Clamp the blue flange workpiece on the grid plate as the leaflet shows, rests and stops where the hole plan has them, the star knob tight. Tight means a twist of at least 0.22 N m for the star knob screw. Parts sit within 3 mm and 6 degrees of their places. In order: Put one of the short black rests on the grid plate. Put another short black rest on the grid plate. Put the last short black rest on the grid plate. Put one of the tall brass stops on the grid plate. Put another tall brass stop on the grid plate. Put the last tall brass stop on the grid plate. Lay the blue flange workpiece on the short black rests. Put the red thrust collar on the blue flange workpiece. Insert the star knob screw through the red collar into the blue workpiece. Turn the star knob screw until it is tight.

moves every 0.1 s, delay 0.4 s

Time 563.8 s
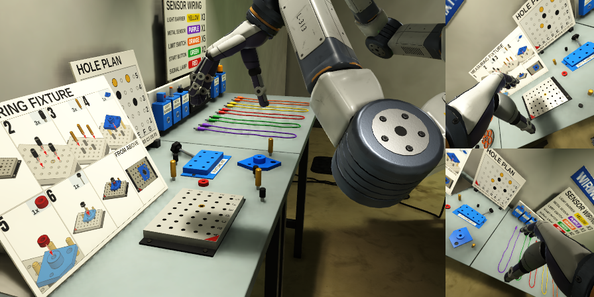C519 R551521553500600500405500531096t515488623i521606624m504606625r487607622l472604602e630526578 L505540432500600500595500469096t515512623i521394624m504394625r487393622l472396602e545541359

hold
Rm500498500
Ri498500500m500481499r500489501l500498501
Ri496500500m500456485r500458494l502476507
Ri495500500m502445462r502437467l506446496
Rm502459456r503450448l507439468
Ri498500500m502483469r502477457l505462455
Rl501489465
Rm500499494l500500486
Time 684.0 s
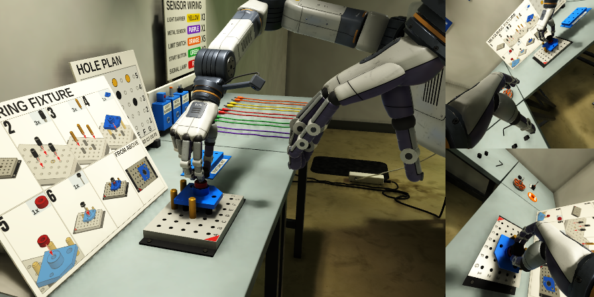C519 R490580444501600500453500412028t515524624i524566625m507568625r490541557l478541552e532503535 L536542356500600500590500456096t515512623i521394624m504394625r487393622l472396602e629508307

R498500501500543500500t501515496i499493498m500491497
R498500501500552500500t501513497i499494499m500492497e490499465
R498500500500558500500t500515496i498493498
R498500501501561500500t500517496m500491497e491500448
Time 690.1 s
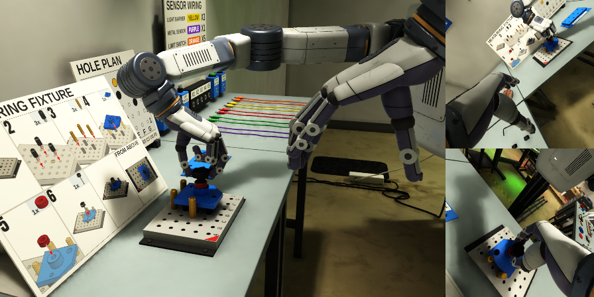C519 R490580444500600500600500502031t515522625i524567626m507570626r490540566l479539560e523524493 L536542356500600500590500456096t515512623i521394624m504394625r487393622l472396602e629509307

R500500499499561500500t501516496i499492498m500491497r500500497e512491562
R500500499499560500500i499491498r500500497l500500498
R500499499499552500500m500492497r500500497l500500498
R499499499499544501500l500500498e511471524
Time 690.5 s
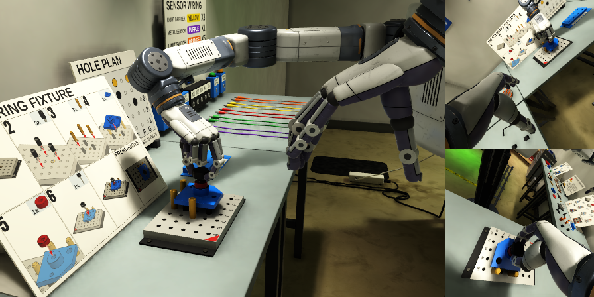C519 R490580444500600501579501439028t515525624i524568625m506569625r490540563l479539557e524525513 L536542356500600501590500456096t515512623i521394624m504394625r487393622l472396602e629509307

R499500499499540501500e508458509
R499499499499536500500i498492498r500501498l500501498
R499499499499531500500
R499500499500529500500
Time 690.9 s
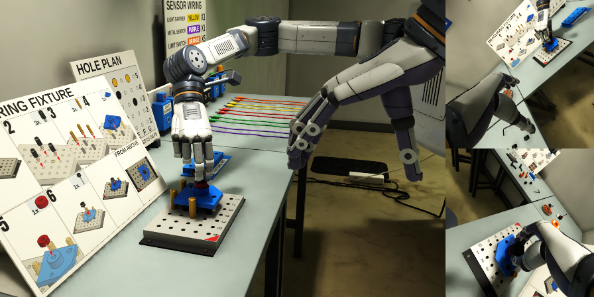C519 R490580444501600501508501400028t515525624i524567625m506568625r490540559l479540554e529519534 L536542356500600500590500456096t515512623i521394624m504394625r487393622l472396602e629509307

R499500499500528500500r499502499l500501499e502481491
R499500499500531500500e498502497
R498500500500536500500
R498500500500539500500
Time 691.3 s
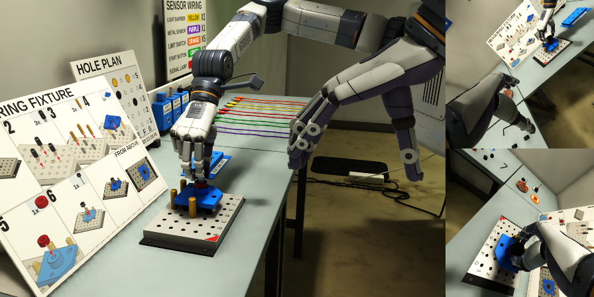C519 R490580444500600500458500409028t515524624i524567625m506568625r491541557l479541551e532503535 L536542356500600500590500456096t515512623i521394624m504394625r487393622l472396602e629509307

R498500499500545500500
R498500500500553500500e490500464
R498500500500559500500
R498500500501562500500e490501447
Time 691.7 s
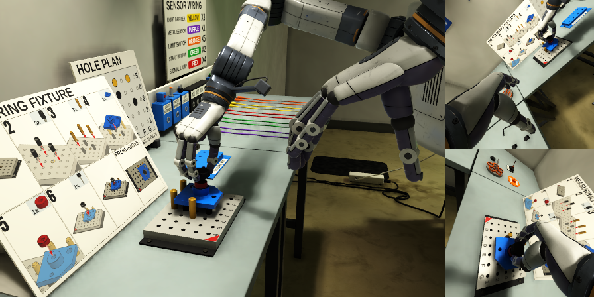C519 R490580444500600500423500437028t514524624i524567625m506568625r490542556l478542551e532499532 L536542356500600500590500456096t515512623i521394624m504394625r487393622l472396602e629508307

R498500501501563500500
R498500501501562500500t503518496i499493498m500493498r500501500e495510450
R499500501501561500500
R499500501501562499500
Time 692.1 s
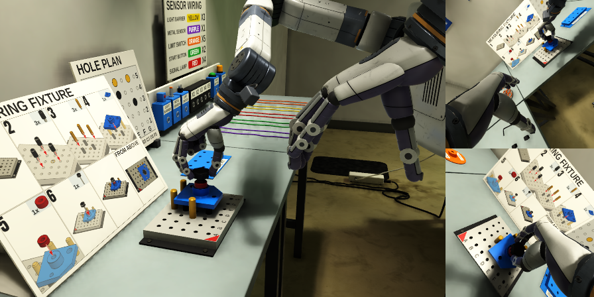C519 R490580444500600499400501503028t514524624i524567625m506568625r490542556l478542551e528500520 L536542356500600500590500456096t515512623i521394624m504394625r487393622l472396602e629509307

R500500501501548499500e500515470
R500500501501525499500
hold
hold
